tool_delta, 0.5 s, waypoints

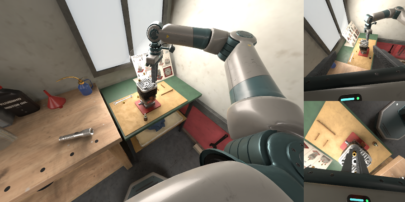R 17 380 539, 0 100 0, -40 0 -92, 12. L -363 -7 230, 45 53 72, 85 1 -53, 128. Base. Head -24 47. Camera 643, 0 73 68, 100 0 0

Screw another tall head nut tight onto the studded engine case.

R500500508500500500494 L500500500500500500500 B500500500
